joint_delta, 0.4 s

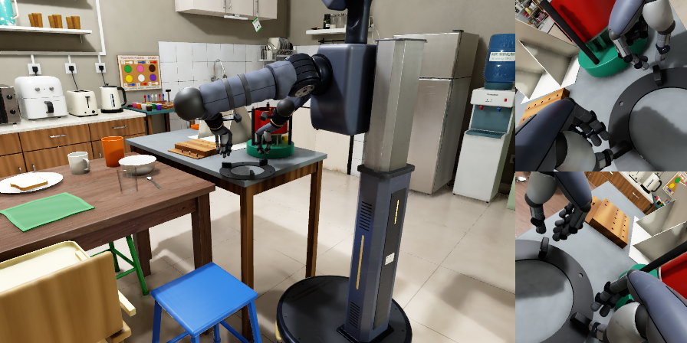R joints 83 2 -109 110 -139 86 -69, 409 96 866, 0 0 -100, 99 12 0, 11, tips 15 34 124, 24 60 126, 6 60 125, -10 41 66, -21 39 60. L joints 53 70 -71 112 81 -44 -15, 472 248 866, 1 0 -100, -61 79 0, 11, tips 15 -34 124, 21 -60 125, 4 -60 125, -12 -60 122, -27 -63 109. Torso joints 695. Base. Camera -717 941 1248, 77 -55 -32, -58 -81 0

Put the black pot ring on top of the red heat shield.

R483497479484477482503514t500493500i500507500m500507500r500500501l500500500 L481487493475502520481514t500507500i500493500m500493500r500493500l500493500 B500500500
